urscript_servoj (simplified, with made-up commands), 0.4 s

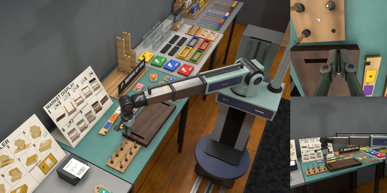R joints 41 89 158 130 0 -89 -39, 618 -487 878, 0 0 -100, -2 -100 0, 6. Torso joints 626. Base. Camera 1497 107 2148, -64 -35 -68, -48 87 0
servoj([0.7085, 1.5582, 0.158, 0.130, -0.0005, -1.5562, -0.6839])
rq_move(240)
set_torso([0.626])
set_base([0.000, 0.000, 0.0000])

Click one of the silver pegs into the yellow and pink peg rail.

servoj([0.8627, 1.5892, 0.126, 0.098, -0.0065, -1.5879, -0.7756])
rq_move(255)
